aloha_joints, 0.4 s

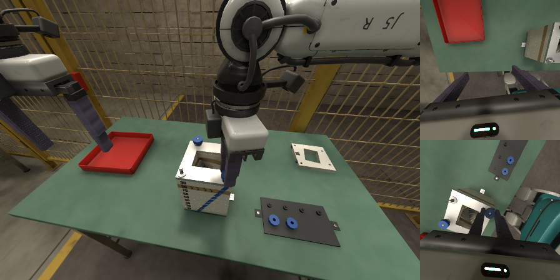R joints 120 21 -93 109 -61 89 -12, 343 -35 207, 0 -1 -100, -99 -15 0, 28. L joints 129 62 -98 109 -63 109 -131, 374 300 266, 0 0 -100, -1 -100 0, 128. Torso joints 345. Base. Head 1 41. Camera 155 1 472, 76 1 -65, 2 -100 0
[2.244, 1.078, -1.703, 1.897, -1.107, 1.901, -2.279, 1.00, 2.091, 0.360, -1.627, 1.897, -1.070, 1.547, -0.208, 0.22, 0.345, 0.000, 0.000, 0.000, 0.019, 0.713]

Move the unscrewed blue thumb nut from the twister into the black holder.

[2.245, 1.080, -1.703, 1.898, -1.106, 1.901, -2.279, 1.00, 1.976, 0.356, -1.493, 1.890, -1.142, 1.657, -1.107, 0.12, 0.345, 0.000, 0.000, 0.000, 0.019, 0.713]
